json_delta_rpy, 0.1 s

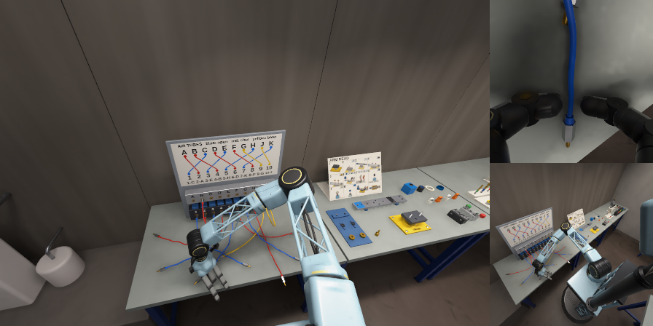R 504 315 3, 1 1 -100, -78 -63 -1, 18, tips 0 -22 158, 30 123 159, 0 20 160, -30 125 156. Base. Head -9 36. Camera 26 190 1004, 80 -12 -58, -15 -99 0

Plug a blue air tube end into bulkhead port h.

{"arm": {"grip": 0.11, "thumb": {"thumb_x": 0.0, "thumb_y": 2.1, "thumb_z": 0.1}, "middle": {"middle_x": 0.0, "middle_y": -1.7, "middle_z": -0.1}}}
